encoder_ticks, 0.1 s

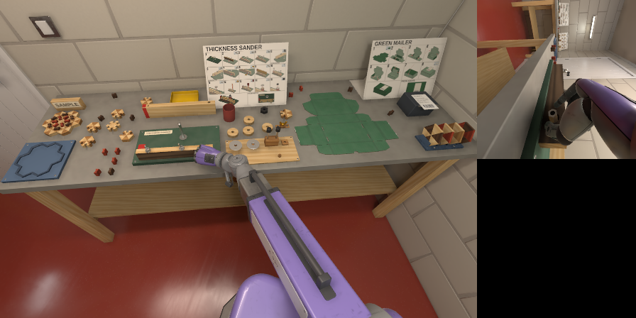R joints -40 73 68 81 -32 -143, 522 533 45, 63 47 -61, -40 88 27, 15, tips 15 23 121, 15 72 123, 7 35 82, -8 30 74, -18 31 66. Torso joints 649. Base. Camera 26 197 780, 57 20 -80, 33 -94 0
1589,2880,68,2968,1687,419,15,15,23,121,15,72,123,7,35,82,-8,30,74,-18,31,66,649,0,0,2048

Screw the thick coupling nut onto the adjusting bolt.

1587,2884,63,2962,1687,427,16,16,23,121,15,73,123,6,36,86,-9,31,76,-18,33,68,649,0,0,2048
